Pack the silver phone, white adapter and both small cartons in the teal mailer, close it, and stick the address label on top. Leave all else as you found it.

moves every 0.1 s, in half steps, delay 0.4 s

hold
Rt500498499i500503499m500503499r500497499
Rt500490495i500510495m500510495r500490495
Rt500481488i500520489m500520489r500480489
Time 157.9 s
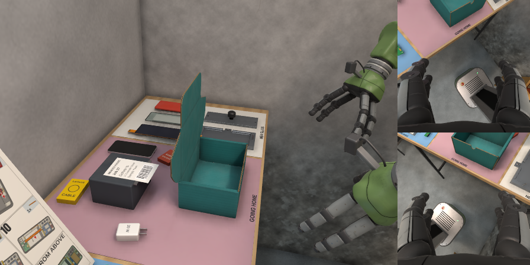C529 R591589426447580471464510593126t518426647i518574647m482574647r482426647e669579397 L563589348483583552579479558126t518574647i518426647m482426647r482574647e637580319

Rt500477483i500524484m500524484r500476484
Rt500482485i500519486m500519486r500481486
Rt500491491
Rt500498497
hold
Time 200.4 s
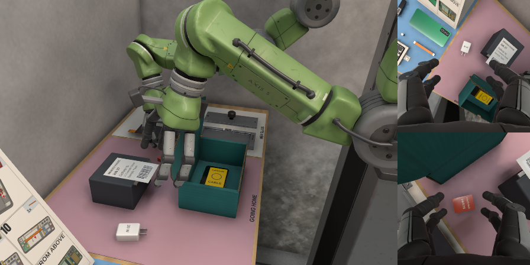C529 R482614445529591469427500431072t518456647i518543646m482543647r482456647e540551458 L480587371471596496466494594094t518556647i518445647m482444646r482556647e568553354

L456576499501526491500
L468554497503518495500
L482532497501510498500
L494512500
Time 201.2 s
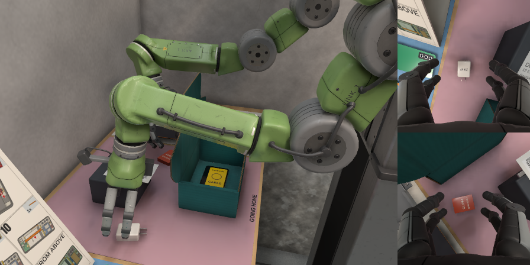C529 R482614445529591469427500431072t518456647i518543646m482543647r482456647e540551458 L463614371481598498495501600094t518556647i518445647m482444646r482556647e551559359

R504518499 Lt500490500i500510500m500512500r500489500e500484500
R508528498 Lt500490500i500511500m500513500r500488500
R509536495 Lt500492500i500511500m500513500r500488500
R509534495 Lt500495500i500512500m500512500r500488500
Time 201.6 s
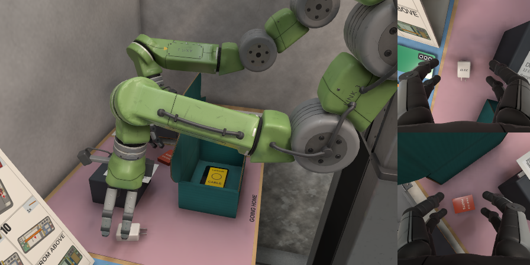C529 R482614445529590469427500431072t518456647i518543646m482543647r482456647e540551458 L463614371480598499495500600093t518554647i518446647m482445646r482555647e551558359

R507530496 Lt500496500i500512500m500511500r500489500
R505526496 Lt500494500i500505500m500505500r500495500
R505522496 Lt500491500i500504500m500503500r500496500
R505518496 Lt500498500i500505499m500504500r500496499
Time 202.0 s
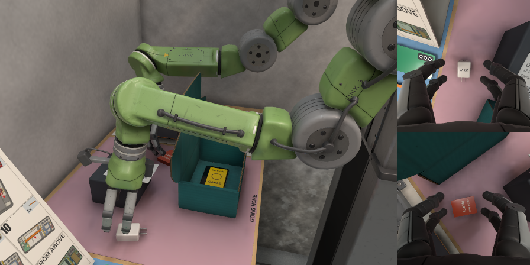C529 R483622444530590469428500431072t518456647i518543646m482543647r482456647e541552458 L463614371480598499495500600067t518543647i518460647m482461646r482540647e551557359

R504510499 Lt500496499i500511498m500511499r500489498
Lt500496500i500501500m500501500r500499500
Rm500501500 Lt500495500i500503500m500503500r500497500
Lt500498501i500495501m500495501r500504501
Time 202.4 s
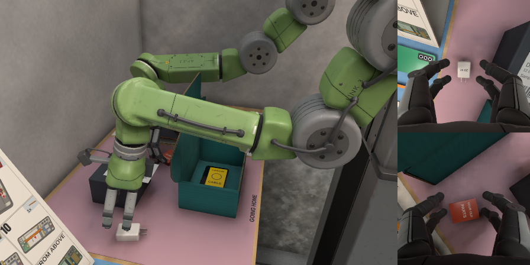C529 R484627443529591469428500431072t518456647i518543646m482543647r482456647e541553458 L463614371480598499495500600052t518536647i518467647m482467646r482533646e551557359

hold
Rt500502499i500497500m500497500r500503500
Rt500508499i500491500m500491500r500509500 Lr500502500
Rt500508500i500493500m500493500r500507500
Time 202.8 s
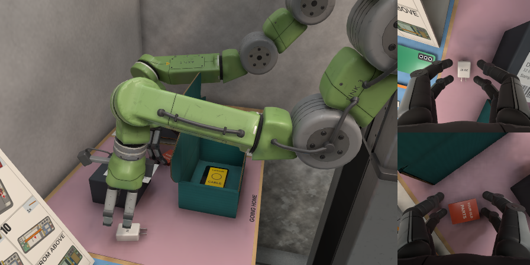C529 R484627443529591469427500431072t518456647i518543646m482544646r482456646e541553458 L463614371480598499495500600044t518532647i518471646m482471646r482529646e551557359

Rt500504500i500494500m500493500r500507500
Rt500506500i500491499m500489499r500511499
Rt500506499i500491499m500489499r500511499
Rt500506499i500492499m500489499r500511499
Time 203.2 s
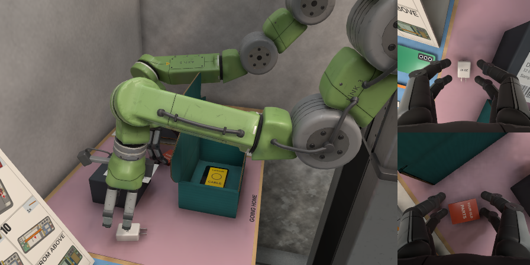C529 R484627443529591469427500431059t518462646i518537646m482539646r482461646e541553458 L463614371480598499495500600048t518532647i518468647m482468647r482532646e551557359

hold
Rt500501500
R502498501
R501494502t500498501i500506501m500495500r500505500
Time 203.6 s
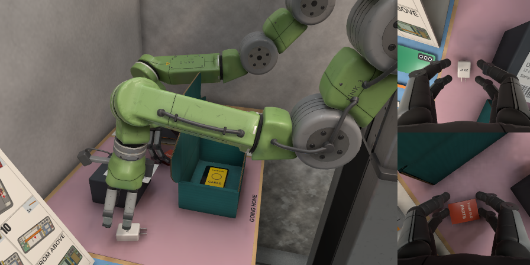C529 R484627443529591469427500431043t518469646i518528646m482536646r482463646e541553458 L463614371480598499495500600048t518532647i518468647m482468647r482532646e551557359

R499480502r500506500
R497466505i500505501m500494500r500507500
R496454507m500493500r500508500
R495450506m500492499r500509499
R497458505m500491499r500510499
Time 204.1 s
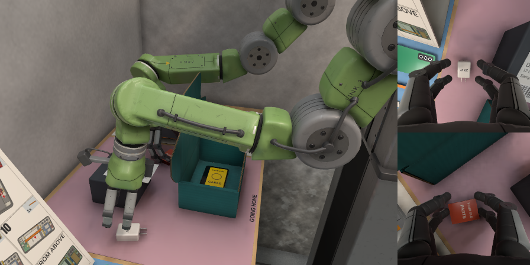C529 R484625443529591469427500431046t518468646i518530646m482537647r482463647e541553458 L463614371480598499495500600048t518532647i518468647m482468647r482532646e551557359

R499472504m500490499r500510499
R499486502m500489499r500511499
Rm500488498r500512498
Rm500487498
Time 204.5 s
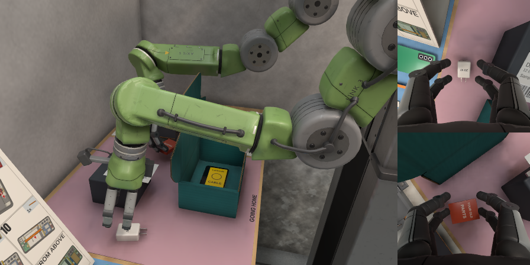C529 R483615445529591469427500431048t518468646i518532646m482537647r482464647e541551458 L463614371480598499495500600048t518532647i518468647m482468647r482532646e551557359

R502498499r500513498
R502496499501498502500m500486498r500514497
R500484500497492509500m500485498
R499468502489484520500r500515497
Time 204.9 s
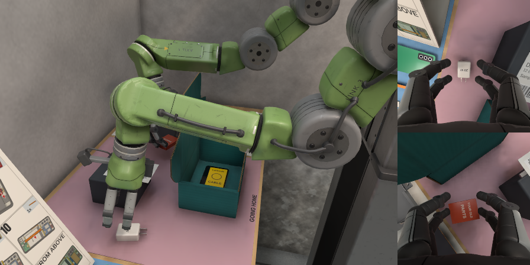C529 R482614445529591469427500431048t518468646i518532646m482536647r482464647e541550458 L463614371480598499495500600048t518532647i518468647m482468647r482532646e551557359

R499442502484470536500m500484497r500515497
R499420502480460550500m500483497r500516497
R501402498483456560500
R506392492488458562500m500482496r500517496
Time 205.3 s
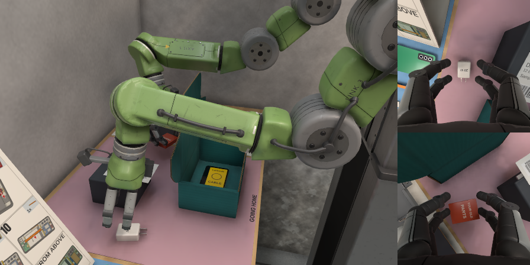C529 R482611445524591468432492427048t518468646i518532646m482536647r482464647e543551458 L463614371480598499495500600048t518532647i518468647m482468647r482532646e551557359

R512388484495464558500m500481496r500518496
R518388478502470554500
R529390470507474550500m500480496r500519496
R536394466510474547500
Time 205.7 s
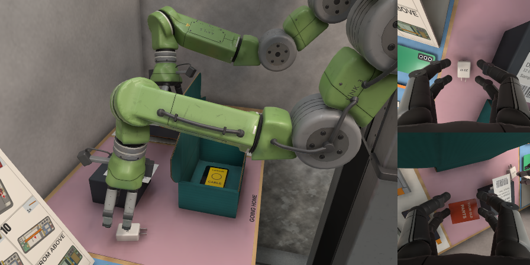C529 R481591444496592460467461414048t518468646i518532646m482536647r482464647e557551458 L463614371480598499495500600048t518532647i518468647m482468647r482532646e551557359

R548402464516468545500m500479495r500520495
R556414464524460543500r500521495
R564436464533450540500m500478495
R567458465543442537500m500477495r500522495
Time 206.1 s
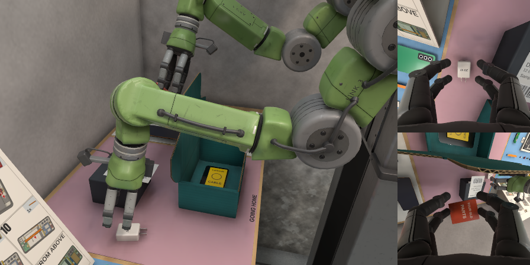C529 R485568439470587461501460409048t518468646i518532646m482536647r482464647e571550456 L463614371480598499495500600048t518532647i518468647m482468647r482532646e551557359

R564482470548438533500
R561500473552438528500m500476494r500523494e553488549
R559518474553436522500e531498562 Le500500500
R553530475553436517500m500475494r500524494e515496569
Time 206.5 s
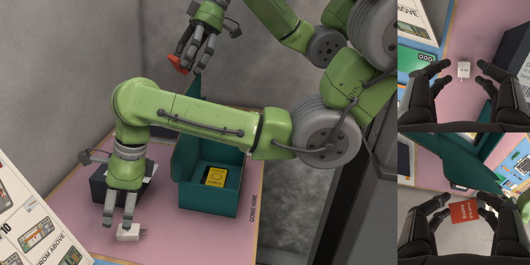C529 R498553432456584469543489410048t518468646i518532646m482535647r482465647e586546458 L463614371480598499495500600048t518532647i518468647m482468647r482532646e551557359

R545542476554436513500e498494568
R537552476555434510500m500474493r500525493e482500556 Le500498500
R525564480554432506500e473512535 Le500496500
R515570481553432503500m500473493r500526493e474512518
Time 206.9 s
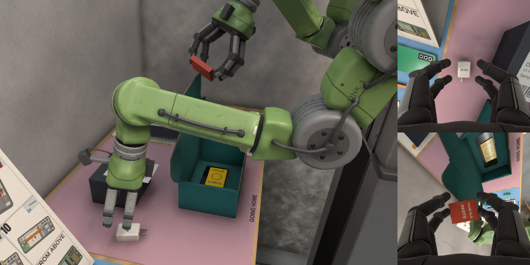C529 R511557426453587483580534450048t518468646i518532646m482535647r482465647e594545470 L463614371480598499495500600048t518532647i518468647m482468647r482532646e551557359

R507578481552432499500e476510505
R503582482551432497500m500472493r500527493e487502500 Le498508501
R501584483550432493500e478508490 Le500508500
R499584484550430491500m500471492r500528492
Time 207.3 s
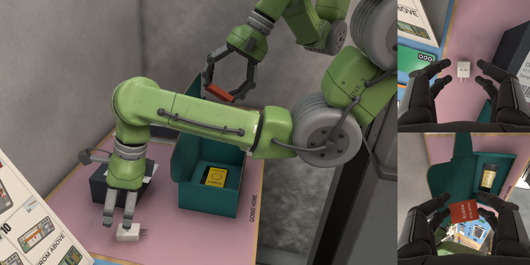C529 R515569423454589494589546503048t518468646i518532646m482535647r482465647e590546479 L463614371480598499495500600048t518532647i518468647m482468647r482532646e551556359

R497584484549432489500
R498586486546436488500m500470492r500529492
R496584489536446489500
R495582491526460490500m500469491r500530492
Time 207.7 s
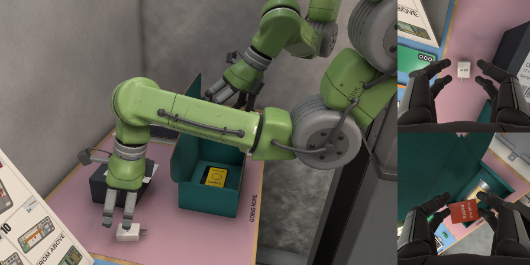C529 R515587419458591506573530561048t518468646i518532646m482535647r482465647e584548477 L463614371480598499495500600048t518532647i518468647m482468647r482532646e551557359

R495578497515478493500
R494570502504490499500m500468491r500531491
R495558504
R497544503498500501500m500468490
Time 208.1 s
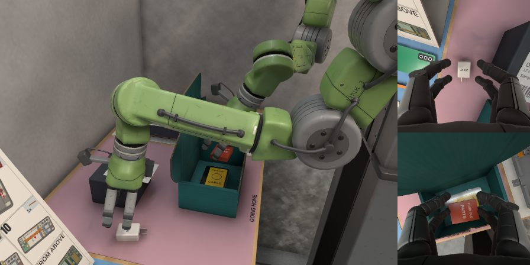C529 R514606417461591517544502590048t518468646i518532646m482535647r482465647e580551472 L463614371480598499495500600048t518532647i518468647m482468647r482532646e551557359

R499526502m500467490r500532490
R498514501
R500506500m500466490r500533490
Rr500533490
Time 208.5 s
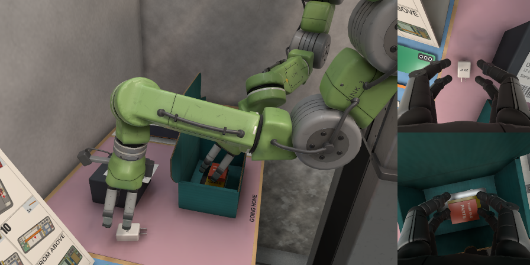C529 R513619418461591517540499592048t518468646i518532646m482535647r482465647e579554470 L463614371480598499495500600048t518532647i518468647m482468647r482532646e551557359

R501504502m500465489
Rr500534490
Rt500496500i500504500m500468490r500531491
Rt500491500i500509500m500473492r500525493
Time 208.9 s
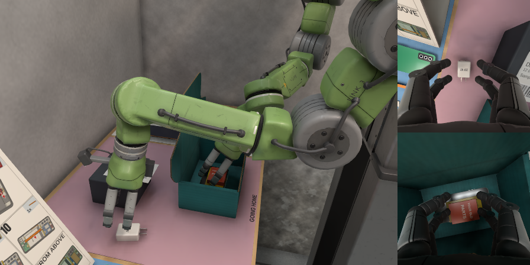C529 R513620417461591517540500592048t518468646i518532646m482535647r482465646e579554470 L463614371480598499495500600048t518532647i518468647m482468647r482532646e551557359

Rt500486500i500514500m500479494r500519495
Rt500490500i500511500m500482495r500517496
Rm500483496r500515497
Rm500485497r500513498
Rm500487498r500511498
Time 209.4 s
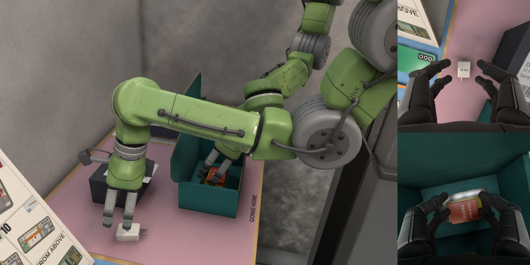C529 R513621417461591517540500592065t518459647i518540647m482535646r482465646e579554470 L463614371480598499495500600048t518532647i518468647m482468647r482532646e551557359

Rm500489499r500509499
Rm500491499r500507499
Rm500493500r500505500
Rm500496500r500503500
Rm500498500r500502500
Rm500500501r500500501
Rm500502501r500499501
Rm500504501r500498500
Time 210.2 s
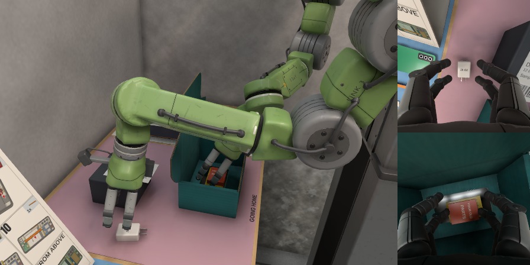C529 R512621417461591517540500592076t518454646i518546647m482536646r482462646e579554470 L463614371480598499495500600048t518532647i518468647m482468647r482532646e551557359

Rm500506501r500497500
Rm500508501r500496500
Rm500510501r500495500
Rm500511501r500495500
Rm500512501
R503502503m500512501
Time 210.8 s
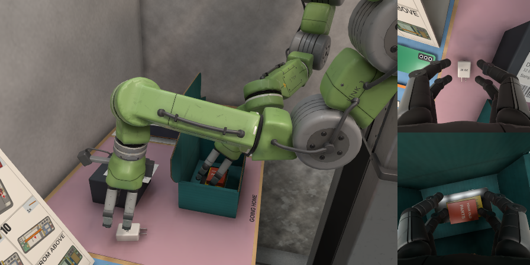C529 R512621417461591517540500592076t518454646i518546647m482537646r482458647e579554470 L463614371480598499495500600048t518532647i518468647m482468647r482532646e551557359

R503494503
R505482503m500508500
R506456498m500499499
R510436499500502500500m500496499
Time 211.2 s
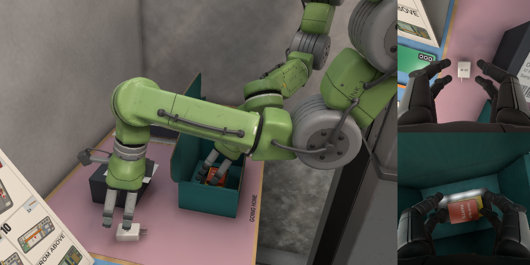C529 R512620417462591517540500592076t518454646i518546647m482544647r482454647e579554470 L463614371480598499495500600048t518532647i518468647m482468647r482532646e551557359

R513422509496508499500m500496500
R520418525491514499500
R523422549486526496500
R528428571482536495500m500499500
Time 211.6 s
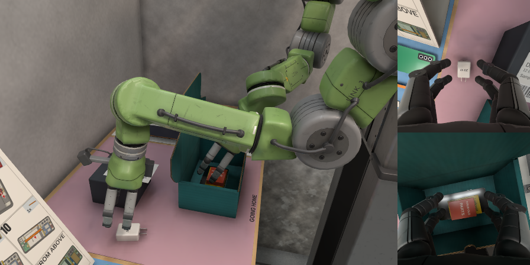C529 R514610418462591517541501591076t518454646i518546647m482548646r482454647e580552471 L463614371480598499495500600048t518532647i518468647m482468647r482532646e551557359

R528432584479544494500
R525432589479546494500
R516434593479550494500
R505440592478552496500
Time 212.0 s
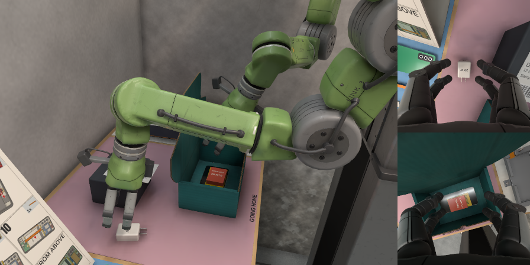C529 R518596427466593513555508583076t518454646i518546647m482547647r482454647e588546478 L463614371480598499495500600048t518532647i518468647m482468647r482532646e551557359

R483450589479550498500
R461462583479548500500
R435476576482544501500
R414486568484538501500
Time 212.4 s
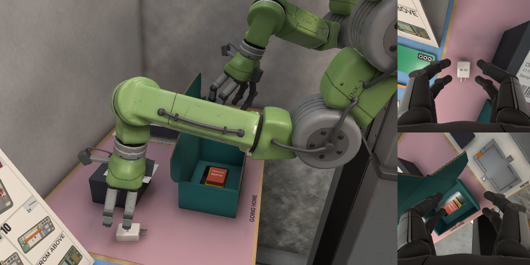C529 R522582446474596507581518556076t518454646i518546647m482547647r482454647e606540473 L463614371480598499495500600048t518532647i518468647m482468647r482532646e551557359

R402494561485534500500
R397500554489530497500
R396504549490528495500
R396506544489526493500
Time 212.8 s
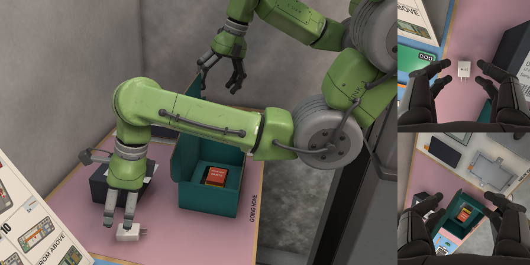C529 R509576462475597501594524525076t518454647i518546647m482547647r482454647e596542452 L463614371480598499495500600048t518532647i518468647m482468647r482532646e551557359

R395506540489524491500
R395506539488524487500
R397506540486524483500
R403506538488522481500
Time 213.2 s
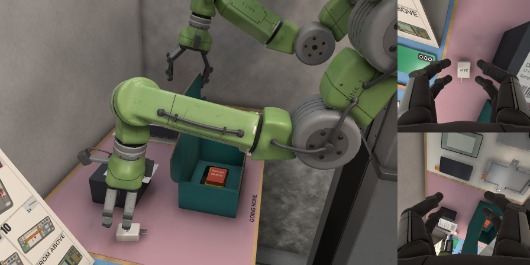C529 R484577474480598496598520500076t518454646i518546647m482547647r482454647e569545456 L463614371480598499495500600048t518532647i518468647m482468647r482532646e551557359

R427502529490516482500
R453500517494510487500
R479500506498506494500
hold
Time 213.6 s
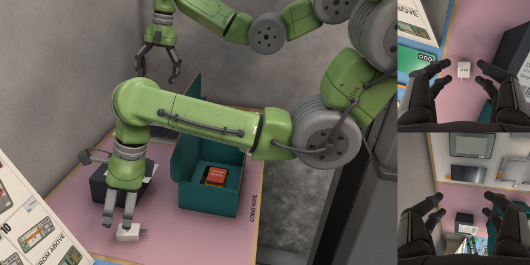C529 R463579482493599488598505482076t518454646i518546647m482547647r482454647e541539465 L463614371480598499495500600048t518532647i518468647m482468647r482532646e551557359

R503498497
hold
Rt500502500i500498500m500498500r500502500
Rt500507500i500492500m500492500r500507500 L498508501
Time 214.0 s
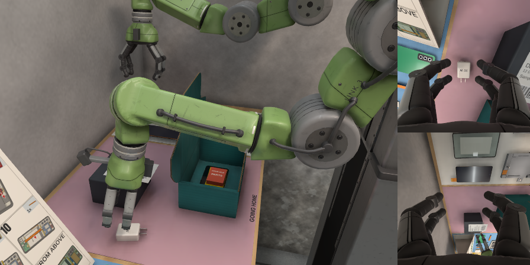C529 R458579484497599486598500478076t518454647i518546647m482547647r482454647e531535469 L463614371480598499495500600048t518532647i518468647m482468647r482532646e551557359

Rt500511500i500488500m500488500r500512500 L498516501
R502500499t500512500i500488500m500488500r500512500 L499526498
Rt500502500i500497500m500497500r500503500 L499536498501498498500
Rt500506499i500491499m500491499r500509499 L498536499
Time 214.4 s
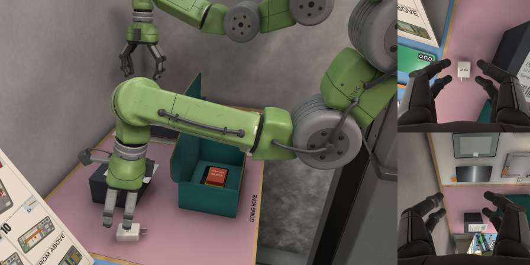C529 R458579484497599487598500479067t518458647i518542647m482542647r482458647e531535469 L463615371480598499495500600048t518532647i518468647m482468647r482532646e551557359

Rt500503500i500496500m500496500r500504500 L498532499
Rt500504499i500495499m500495499r500505499 L498526501
Rt500500501i500501500m500500501r500499500 L500524500
Rm500501500r500499500 L500516500
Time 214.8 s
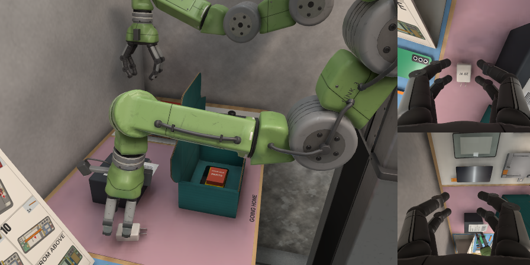C529 R458579484497599487598500479052t518466646i518534646m482534647r482466647e532536469 L462622371482598499494500600048t518532647i518468647m482468647r482532646e550558359

L502510499
L502504499
hold
hold
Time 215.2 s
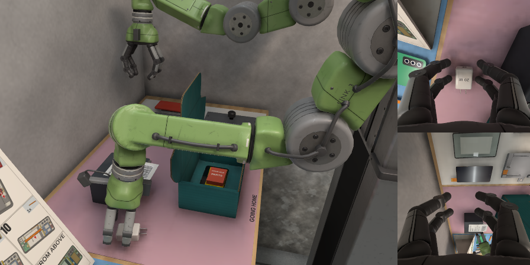C529 R458579484497599487598500479046t518469647i518531646m482531647r482469646e531536469 L461627371482598499494500600048t518532647i518468647m482468647r482532646e549559359

Lt500497499i500502500m500503500r500498500
Lt500494499i500508500m500508500r500492500
Li500511500m500506500r500489500
L502500499t500495500i500505500m500506500r500495500
Lt500496500i500505500m500505500r500495500
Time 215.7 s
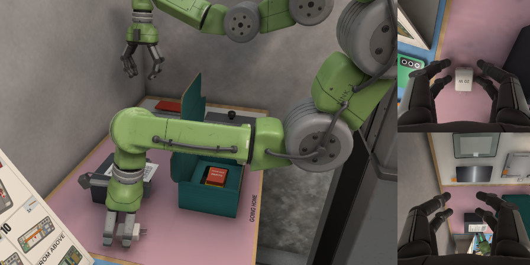C529 R458579484497599487598500479047t518468647i518531646m482531646r482469646e531536469 L461628371482598499494500600047t518531647i518468647m482469647r482532646e549559359

Lt500496500m500501500r500501500
Lt500499500i500504499m500504499r500496499
Lt500497499i500508497m500510497r500491497
Lt500495498i500510496m500513496r500487496
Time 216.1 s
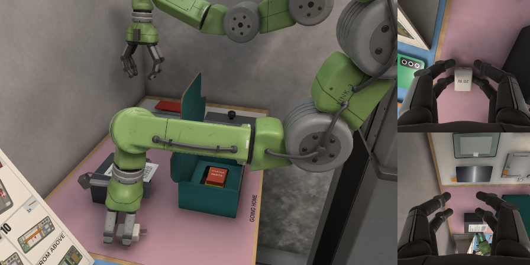C529 R458579484497599487598500479047t518468647i518531646m482531646r482469646e531536469 L461628371481598499494500600032t518524646i518477647m482474647r482524647e549559359

Lt500495498
Li500504499
hold
hold
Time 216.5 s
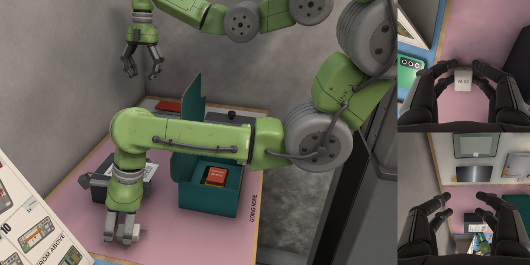C529 R458579484497599487598500479047t518468647i518531646m482531646r482469646e531536469 L461628371482598499494500600019t518520645i518485644m482476646r482523646e549559359

L502496499
L502490499
L502478499
L504466501
L506454500
L506448500
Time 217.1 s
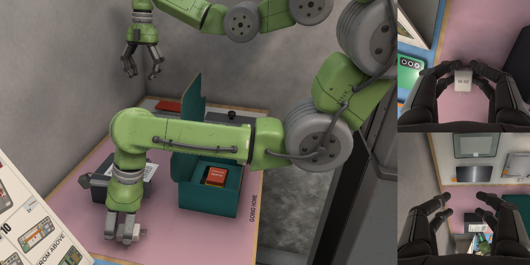C529 R458579484497599487598500479047t518468647i518531646m482531646r482469646e532536469 L462628371482598499494500600013t518517644i518489643m482476646r482523646e549559359

L504456501
L504470499500500500500
L502484499
hold
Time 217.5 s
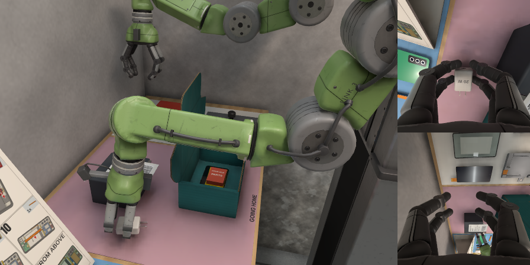C529 R458579484497599487598500479047t518468647i518531646m482531646r482469646e532536469 L462620371481598499494500600013t518517644i518489643m482476646r482523646e550557359

L502498499
hold
hold
L506484500500506500500
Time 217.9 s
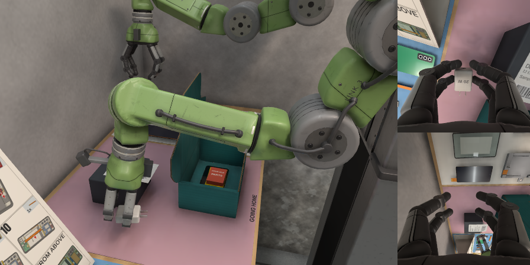C529 R458579484497599487598500479047t518468647i518531646m482531646r482469646e531536469 L463614371481598499494500600013t518517644i518489643m482476646r482523646e551557359

L513464502499514502500
L525436505497522505500
L531414507497530505500
L538402509497536503500
L545398509497540503500
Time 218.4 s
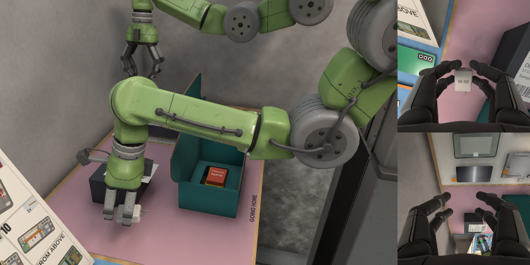C529 R458579484497599487598500479047t518468647i518531646m482531646r482469646e532536469 L463612371481598500497500600013t518517644i518489643m482476646r482523646e552556359

L552402511497540505500
L561410515498538507500
L576430523500536506500
L589450531501536504500
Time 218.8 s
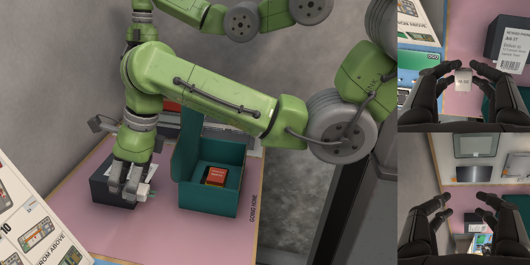C529 R458579484497599487598500479047t518468647i518531646m482531646r482469646e532536469 L470594373477597502520502598013t518517644i518489643m482476646r482523646e558552358

L596476540501536502500
L595500550500536500500
L585526560499536498500
L570546566499538496500
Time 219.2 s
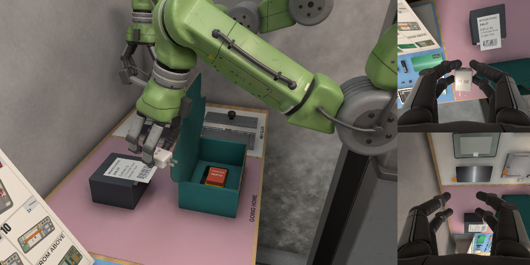C529 R458579484497599487598500479047t518468647i518531646m482531646r482469646e531536469 L484576377474596508546505589013t518517644i518489643m482476646r482523646e571545353

L558560572498538494500
L546568576498538492500
L539574578498540492500
L533576580498540492500
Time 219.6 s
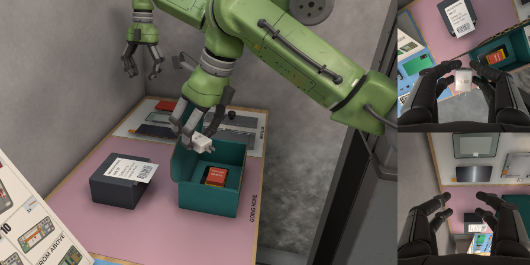C529 R459579484497599487598500479047t518468647i518531646m482531646r482469646e531536469 L504579390477596515570506571013t518517644i518489643m482476646r482523646e577543338

L525578576498540492500
L517576568500536492500
L509574550500524494500
L502572535501514496500
